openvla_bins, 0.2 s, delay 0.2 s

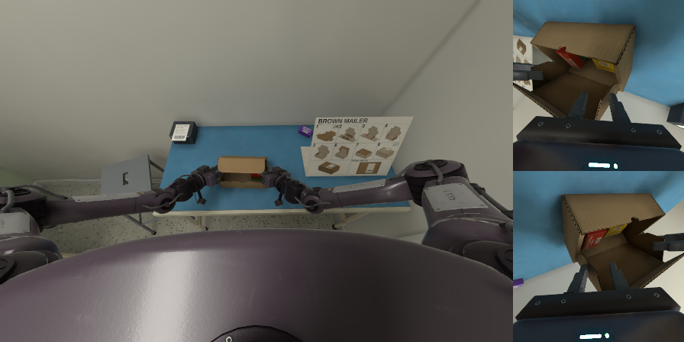R 33 -9 767, -50 -40 77, -86 13 -49, 40. L -159 -12 769, 52 -39 76, -85 -16 50, 40. Base. Camera 797, 0 -48 -88

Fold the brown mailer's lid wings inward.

135 137 122 128 128 126 86 120 137 122 128 128 128 86 128 128 128
